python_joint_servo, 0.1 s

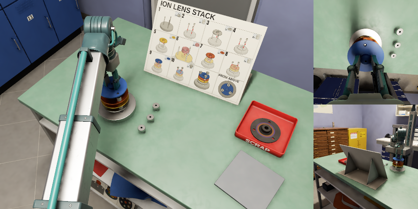R joints -30 102 166 166 0 -102 22, 720 387 142, 0 0 -100, 14 -99 0, 29. Torso joints 574. Camera 273 -124 845, 50 36 -78, 55 -83 -3
arm.servo_j([-0.524, 1.781, 0.166, 0.166, -0.002, -1.783, 0.385])
arm.gripper.move(0.029)
torso.move(0.574)

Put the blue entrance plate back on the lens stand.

arm.servo_j([-0.524, 1.773, 0.165, 0.165, -0.002, -1.774, 0.385])
arm.gripper.move(0.000)
